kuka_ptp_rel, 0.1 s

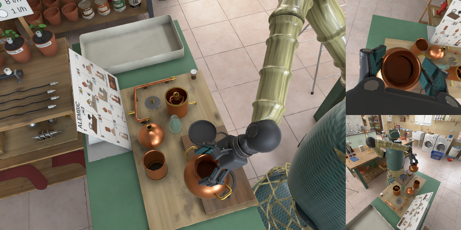R joints 133 -3 93 117 90 63 85, 379 377 1069, 43 45 -78, 72 -70 0, 89. Torso joints 471. Camera 197 649 1903, 39 -36 -85, -75 -66 -6

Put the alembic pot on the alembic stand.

PTP_REL {A1 1.29, A2 -0.29, A3 -0.17, A4 0.73, A5 0.57, A6 1.43, A7 3.92}
GRIP(78.7)
